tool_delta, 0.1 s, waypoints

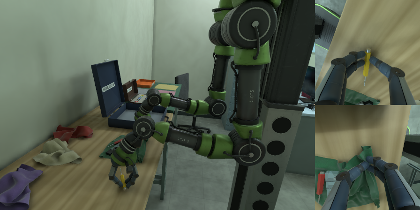R -46 508 978, 14 99 -4, 98 -14 -17, 0, tips 0 -4 146, 12 4 148, -12 4 147. L -102 507 604, -1 100 3, -95 0 -31, 9, tips 0 13 145, 12 -13 147, -12 -13 147. Base. Camera 1356, 1 31 95, 100 -5 0

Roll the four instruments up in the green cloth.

R500499500t500531479i500474485m500476486 L502501510500500500491t500487494i500511496m500512495 B500500500
